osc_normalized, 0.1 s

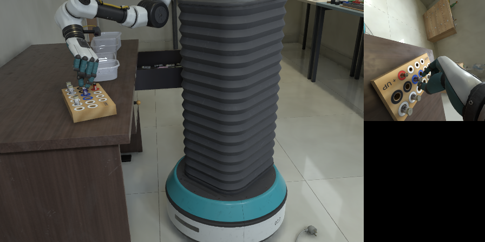R 573 -135 801, 34 2 -94, -6 100 0, 8, tips 17 31 125, 16 62 126, 7 44 65, -10 42 58, -21 41 53. Base. Camera 1106 797 1141, -65 -63 -42, -68 73 -3

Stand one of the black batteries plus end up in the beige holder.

[0.001, 0.000, 0.035, 0.000, 0.000, 0.000, 0.80, -0.007, -0.006, 0.000, 0.000, 0.000, 0.000, 0.000, 0.000, 0.007, 0.000, 0.000, 0.007, -0.001, -0.003, 0.006, 0.000, 0.000, 0.000]
